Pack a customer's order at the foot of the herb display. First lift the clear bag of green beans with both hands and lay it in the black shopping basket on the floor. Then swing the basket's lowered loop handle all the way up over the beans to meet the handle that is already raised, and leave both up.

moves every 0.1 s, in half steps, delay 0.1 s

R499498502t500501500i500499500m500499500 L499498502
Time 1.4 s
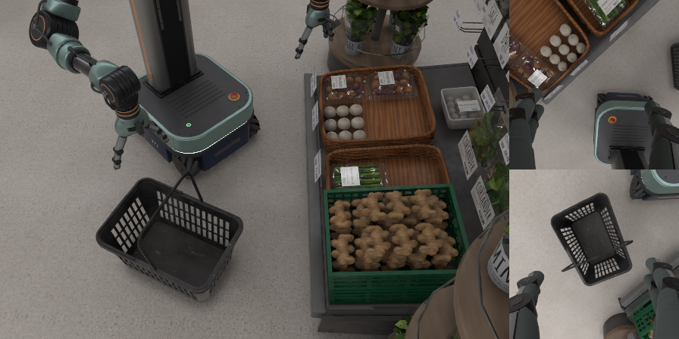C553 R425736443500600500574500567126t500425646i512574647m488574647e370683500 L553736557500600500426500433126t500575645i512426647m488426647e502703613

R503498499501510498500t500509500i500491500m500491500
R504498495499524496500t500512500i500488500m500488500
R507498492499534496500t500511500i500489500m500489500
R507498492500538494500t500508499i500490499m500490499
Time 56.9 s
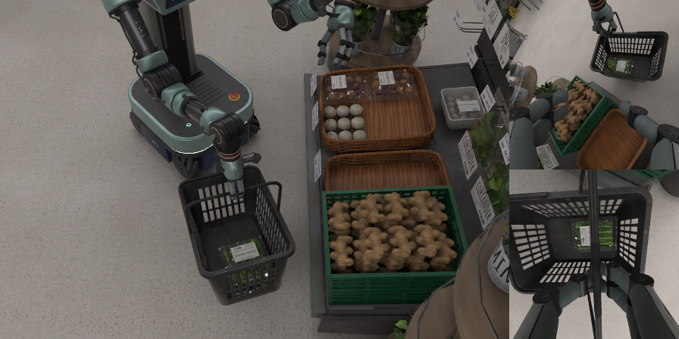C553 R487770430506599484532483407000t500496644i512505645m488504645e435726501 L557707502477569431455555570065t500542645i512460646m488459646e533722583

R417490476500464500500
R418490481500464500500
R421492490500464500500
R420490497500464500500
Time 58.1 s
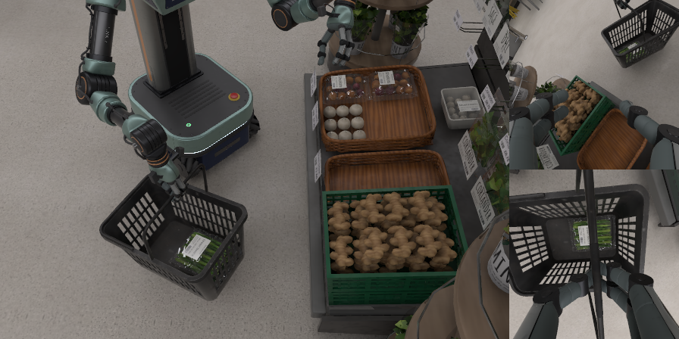C553 R444771430515598491584483448000t500497644i512505645m488504646e387728496 L556706501477569431455555570065t500542645i512460646m488459646e533722583

R477510517500488500500t500518490i500484492m500483491
R483514511498492499500
R491518507498496499500
R497522503
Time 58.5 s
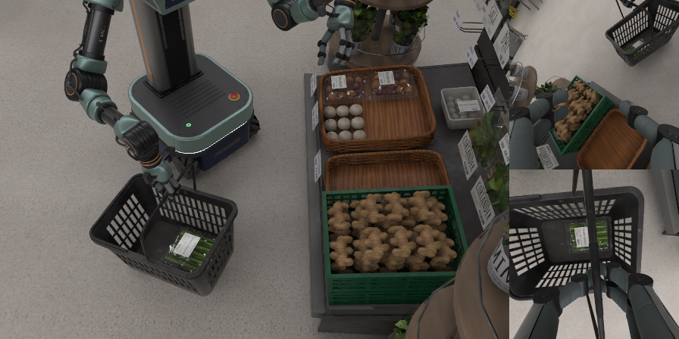C553 R439776433516598492588482455000t500496644i512504645m488504645e378727498 L556707501477569431455555570065t500542645i512460646m488459646e533722583

R499526502
R501528503
R496528505
R494528504
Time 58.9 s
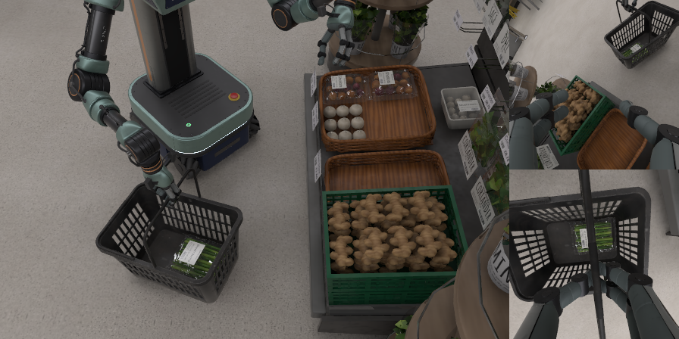C553 R439784433516598492588482455000t500496644i512504645m488504645e380729500 L557707501477569431455555570065t500542645i512460646m488459646e533722583

R489524507
R488520509
R487512508
R489504507
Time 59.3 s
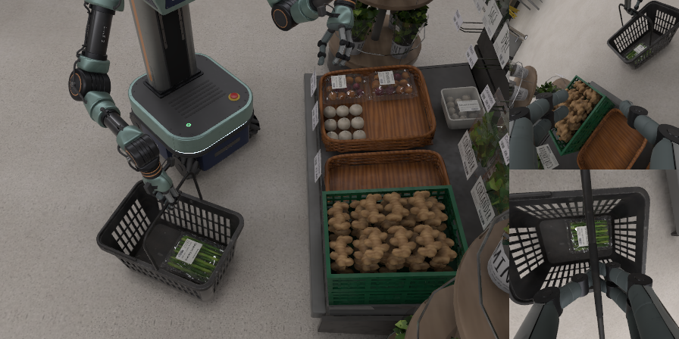C553 R437789434516598492588482455000t500497644i512504645m488504645e380730502 L556707501477569431455555570065t500542645i512460646m488459646e533722583

R492496504
R497492503
hold
hold
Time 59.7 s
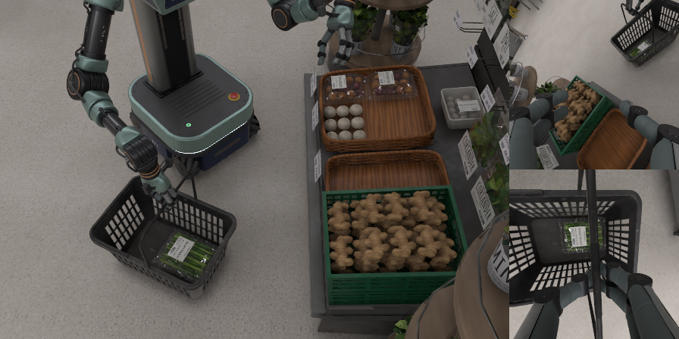C553 R436790435516598492588482455000t500497644i512504645m488504645e378730503 L556707501477569431455555570065t500542645i512460646m488459646e533722583

hold
hold
R501490503
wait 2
R491490507
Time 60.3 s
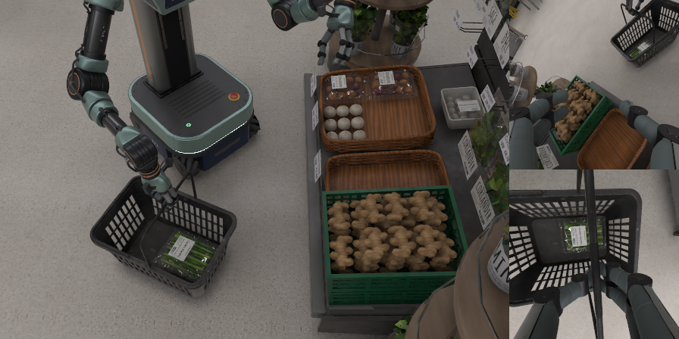C553 R436790435516598492588482455000t500497644i512504645m488504645e378730503 L556707501477569431455555570065t500542645i512460646m488459646e533722583

R481490510
R472494513
R469496514
R470498517
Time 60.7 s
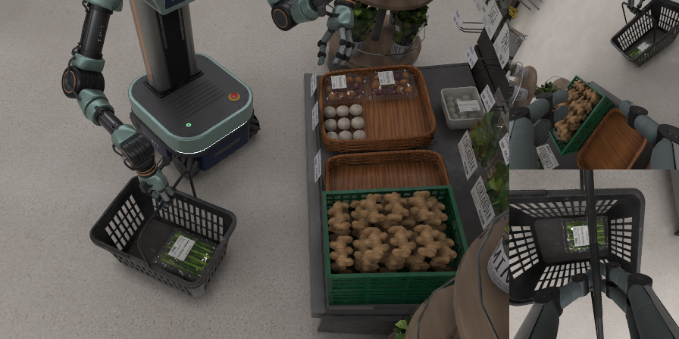C553 R432790437516598492588482455000t500497644i512504645m488504645e372728504 L556706502477569431455555570065t500542645i512460646m488459646e533722583

R476502513t500514493i500488494m500488494
R486500510t500505498i500496498m500496498
Rt500499500i500501500m500501500
R499496502t500498500i500502500m500502500
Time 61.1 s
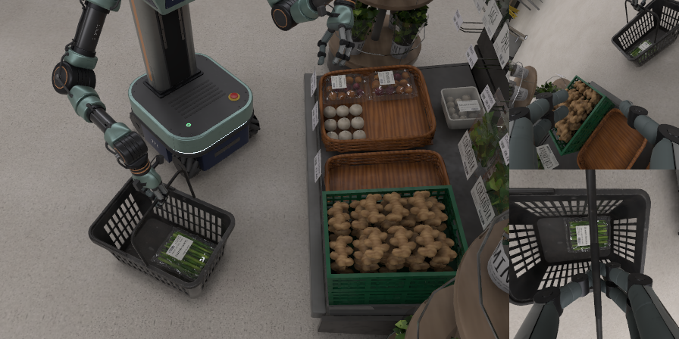C553 R428791439516598492588482455000t500496644i512504645m488504646e368726505 L557706502477569431455555570065t500542645i512460646m488459646e533722583

Rt500497500i500503500m500503500
Rt500496500i500504500m500504500
Rt500485500i500514500m500514500
Rt500483501i500516501m500516501
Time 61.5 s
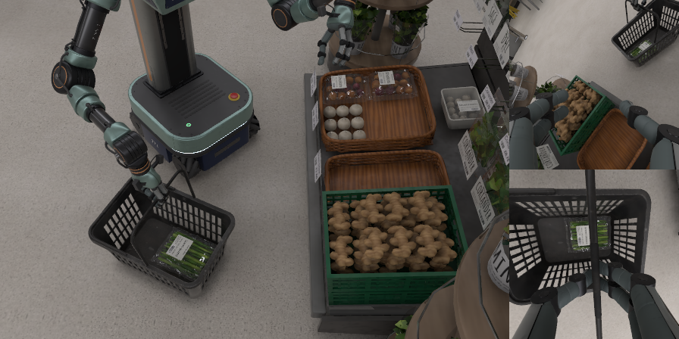C553 R428791439516598492588482455000t500493644i512507646m488507646e368726504 L557706502477569431455555570065t500542645i512460646m488459646e533722583

R499498502i500513501m500513501
hold
hold
hold
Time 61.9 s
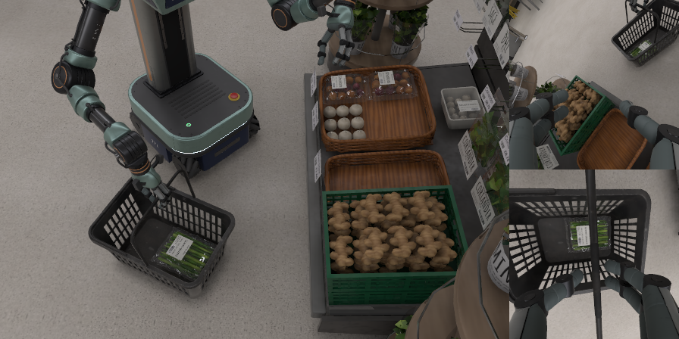C553 R428791439516598492588482455028t500477645i512522647m488522647e368726504 L556706502477569431455555570065t500542645i512460646m488459646e533722583

R499494502t500496500i500504500m500504500
R497480501t500493500i500507500m500507500
R497462503t500496500i500504500m500504500
R492442504t500490500i500510500m500510500
R487432506t500496500i500504500m500504500
